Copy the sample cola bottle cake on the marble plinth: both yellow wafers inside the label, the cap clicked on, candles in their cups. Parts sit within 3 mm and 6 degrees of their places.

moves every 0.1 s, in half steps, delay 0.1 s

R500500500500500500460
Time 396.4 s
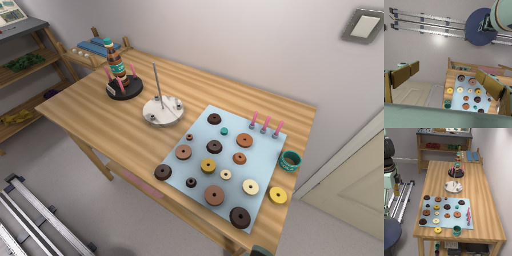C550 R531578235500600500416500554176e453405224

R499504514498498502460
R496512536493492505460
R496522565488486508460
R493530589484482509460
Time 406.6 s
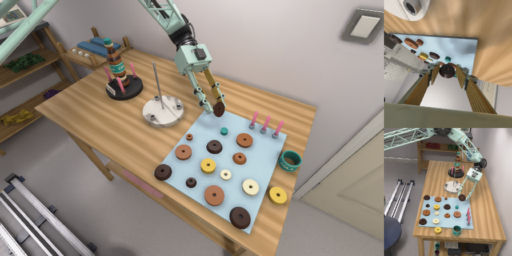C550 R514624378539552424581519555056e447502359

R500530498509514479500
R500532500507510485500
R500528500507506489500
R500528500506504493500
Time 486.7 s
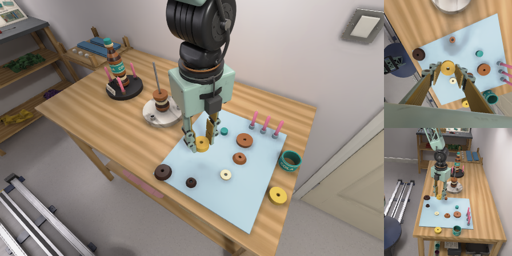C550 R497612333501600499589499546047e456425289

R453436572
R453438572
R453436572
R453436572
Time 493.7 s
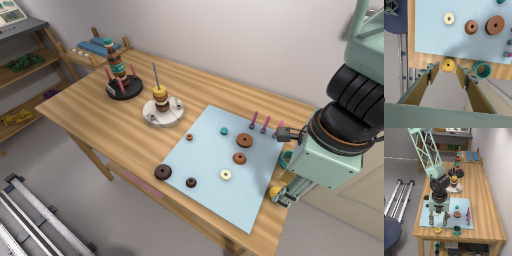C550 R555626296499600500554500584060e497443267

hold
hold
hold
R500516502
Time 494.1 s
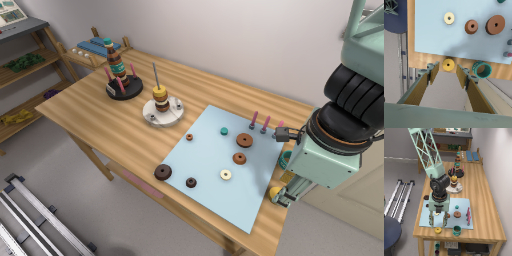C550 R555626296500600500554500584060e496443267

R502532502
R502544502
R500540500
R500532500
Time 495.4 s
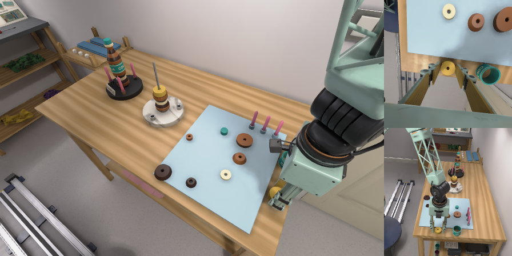C550 R555637296500600500554500584047e502450270

hold
hold
R500500500500500500493
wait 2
R500474500
R498450502
R485432513
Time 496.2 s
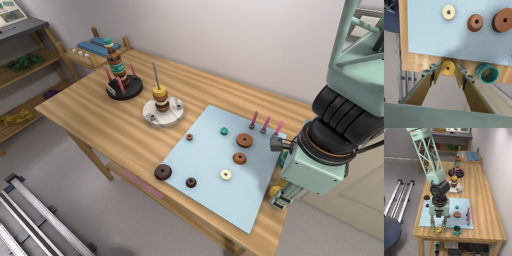C550 R555631296500600500554500584046e499447269

R473436529
R450442548
R434448565
R426454574
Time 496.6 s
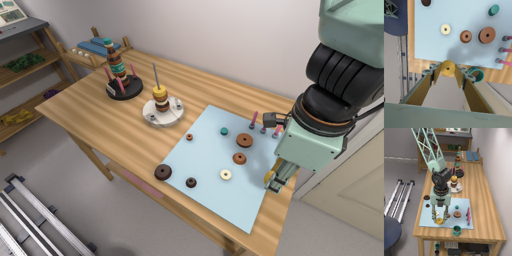C550 R546619306501600500554500584046e487437272

R426454574
R426452574
R426454574
R424452573
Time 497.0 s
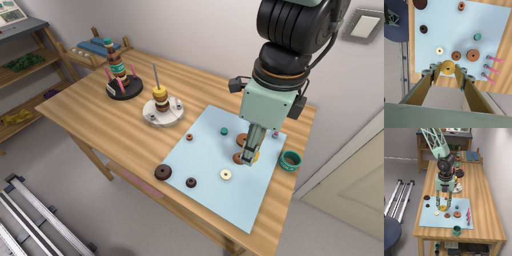C550 R530609321501600499554500584046e473430279

R426452574
R426452574
R426454576
R426454576
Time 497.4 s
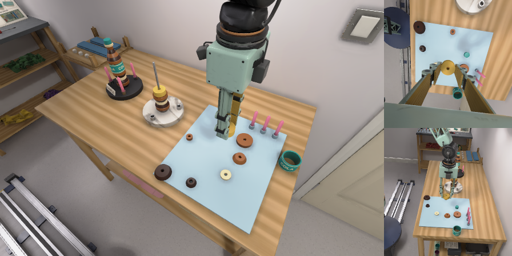C550 R516600335502600499554500584046e462425283

R426452576
R426452574
R426452574
R426454574
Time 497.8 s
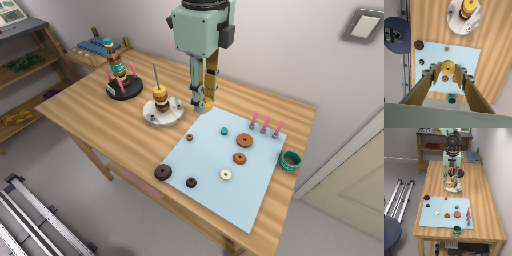C550 R499589352501600499554500584046e446420288

R426452576
R426454576
R426454576
R424456575
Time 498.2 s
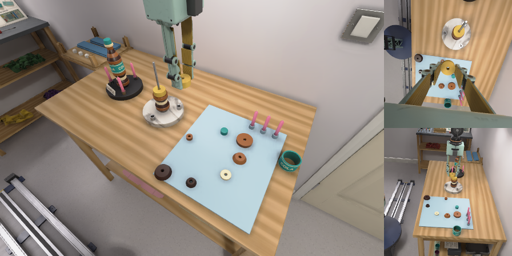C550 R485580366501600499554500584046e438418291

R424460575
R425476578
R428492574
R441504561
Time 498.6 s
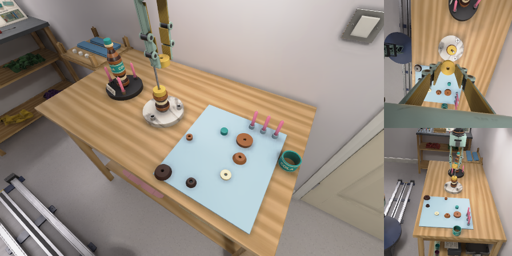C550 R467573383501600499554501584046e426419298

R458510542
R479508522
R494504509
hold
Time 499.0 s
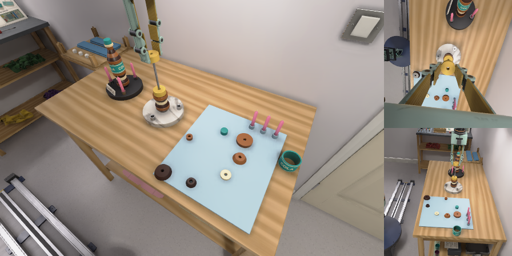C550 R461574389500600499554501584046e424420301

hold
hold
R502508500
R502514498
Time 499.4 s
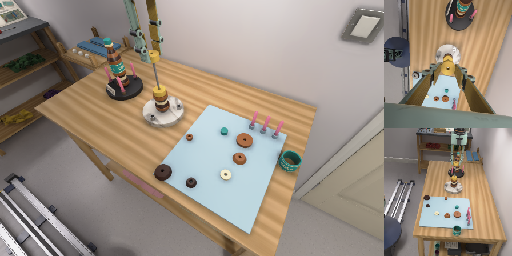C550 R461574389500600500554500584046e425420301

R502520498
R500524498
R500540500
R500558500
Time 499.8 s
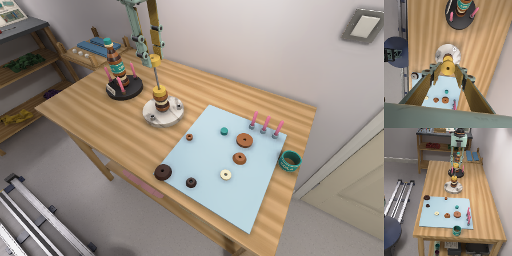C550 R462580389500600500554500584046e426422304

R500578500
R500588500
R500584500
R500566500
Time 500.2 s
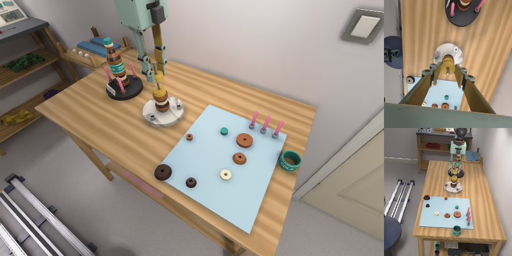C550 R462598389499600499554501584046e430430313

R500544500
R500528500
R500512500
hold
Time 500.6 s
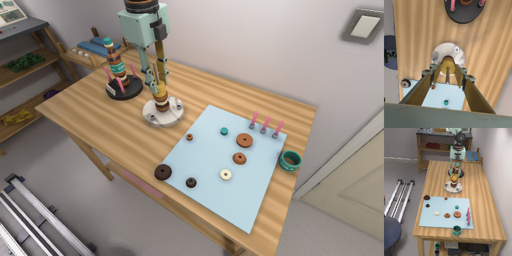C550 R462604389500600500554500584046e431433316

hold
R500500500500500500513
hold
hold
hold
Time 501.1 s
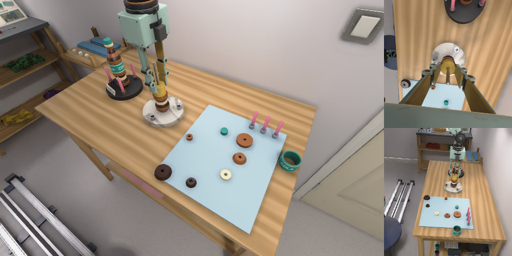C550 R462604389500600500554500584047e431433316

hold
hold
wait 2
R517486487500500500510
R538474476
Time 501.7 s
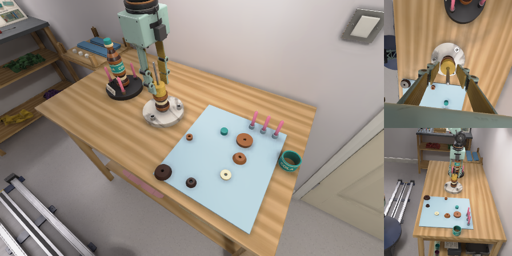C550 R462604389500600500554500584060e431433316

R564470459
R583480451
R594498445
R598512444
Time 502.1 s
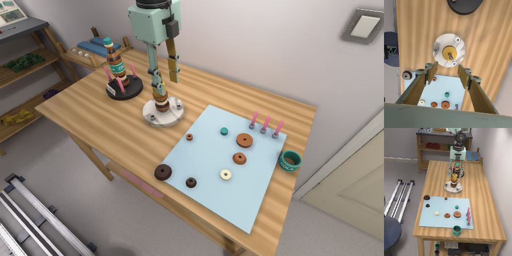C550 R474599382500600500554500584070e437429309

R598524444
R599524442
R597522442
R597524444
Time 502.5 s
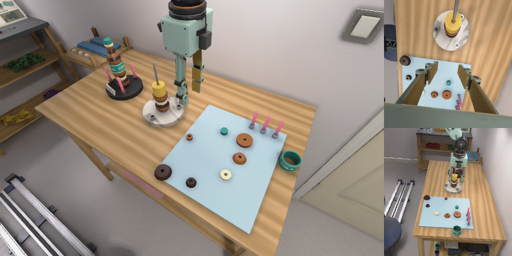C550 R497603368498600501554500584070e453432302

R597522444
R598522444
R599524442
R597526442
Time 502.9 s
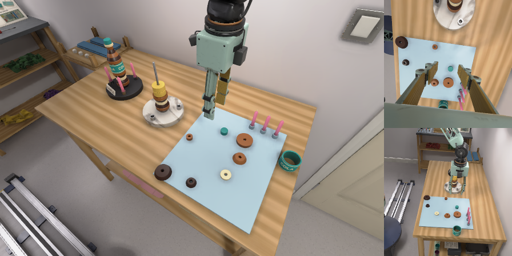C550 R518608356498600500554501584070e467437297

R597522444
R597522444
R598524444
R599524442499500496500
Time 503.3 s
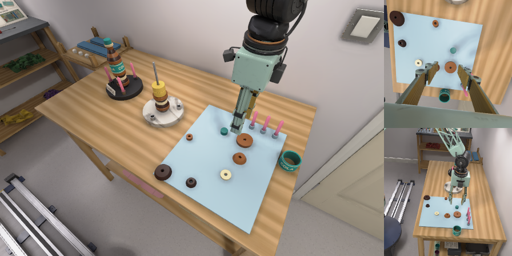C550 R538613344498600500554501584070e480442291

R599524442
R597524444
R596524446
R591522449
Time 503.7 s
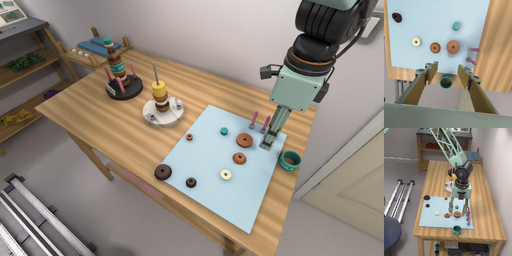C550 R558618332498600500554501584070e493450284

R573518459
R552512471
R526506485
hold
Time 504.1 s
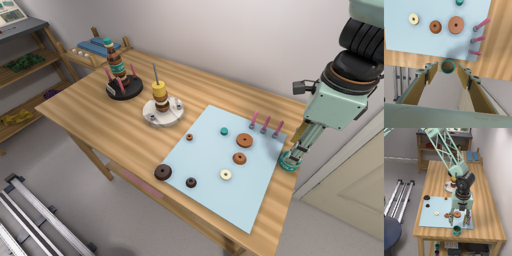C550 R572621324498600500554501584070e500454281

hold
hold
hold
R500520502
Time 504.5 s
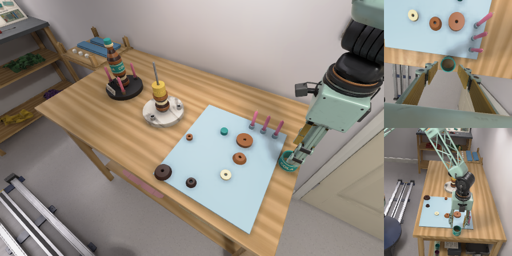C550 R573621323500600500554500584070e500454281

R500540502
R500554502
R498548500
R500538500
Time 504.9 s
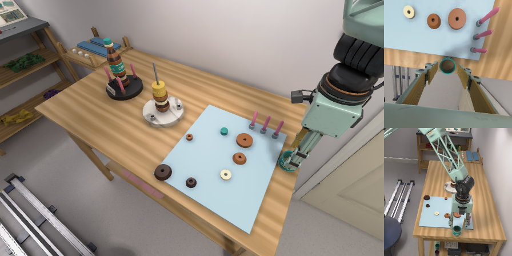C550 R573628324500600500554500584070e502458282

R500526502
R500512500
hold
hold
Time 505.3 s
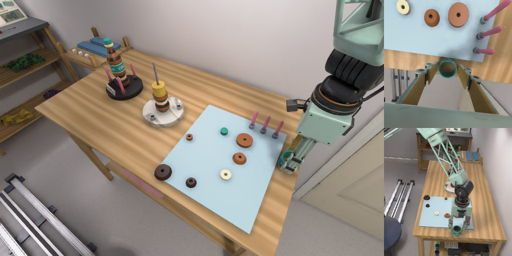C550 R572634324500600500554500584070e504462284

hold
R500500500500500500482
hold
hold
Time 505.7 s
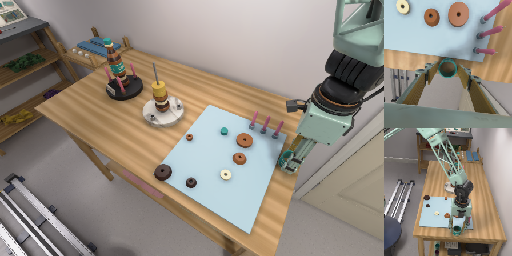C550 R573634324500600500554500584069e504462284

hold
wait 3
R500500500500500500490
hold
hold
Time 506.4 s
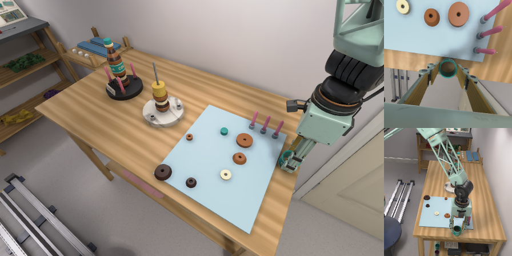C550 R573634324500600500554500584057e504462284

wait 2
R500478502
R498452502
R484434509500504500500
R467434517500508500500
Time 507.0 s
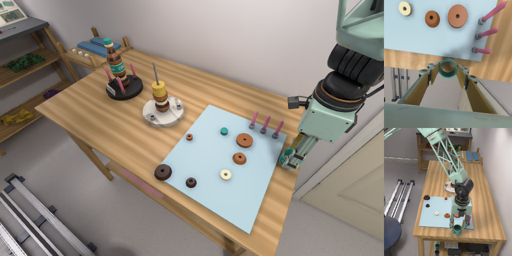C550 R572627324501600500554499584057e500456282

R444442533498514502500
R427446543500520502500
R417452551500522502500
R413452550499522504500
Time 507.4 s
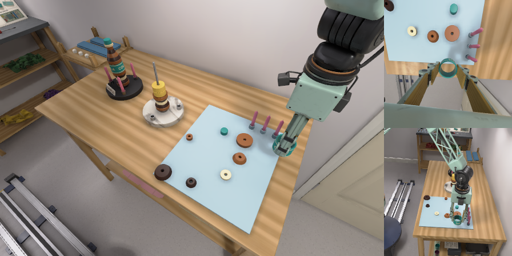C550 R560615331501600500564499577057e488445285

R413452552499522504500
R413452552499522504500
R411450552499522504500
R413452550501522504500
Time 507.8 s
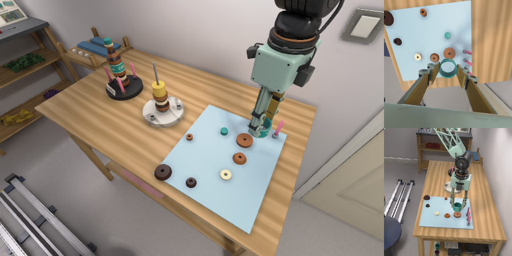C550 R541605342502600500576499566057e474436289

R413452550501524504500
R413452550501524504500
R413452552499522504500
R413454552499522504500
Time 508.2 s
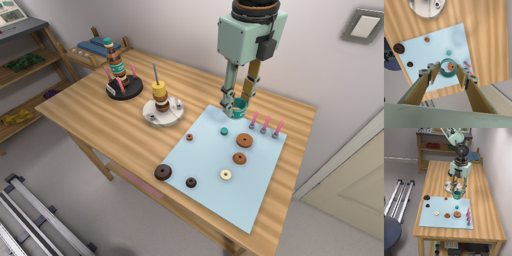C550 R525596352502600500585499553057e463430291

R413452552501522504500
R413452552502522502500
R413452552501522504500
R411454552499522504500
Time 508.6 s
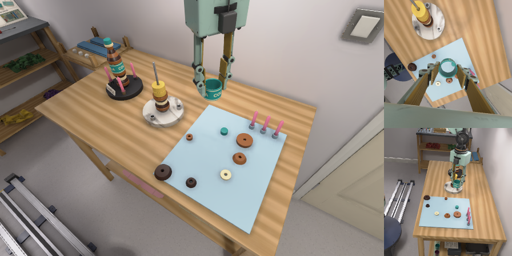C550 R507586363502600500592498539057e450424292

R413452550501522504500
R413452552502524502500
R413454552502522502500
R411456552499520504500
